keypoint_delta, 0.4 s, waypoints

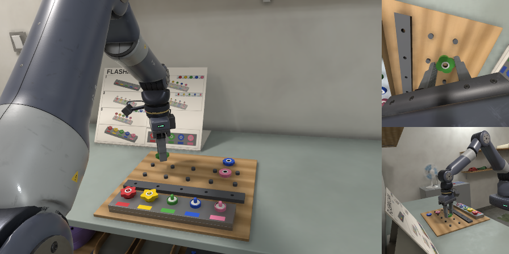R -101 353 712, 1 100 1, -23 0 97, 40. Base. Camera 417, -2 36 93, 100 5 0

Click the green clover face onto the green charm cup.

R517479415487499537514500462 B500500501
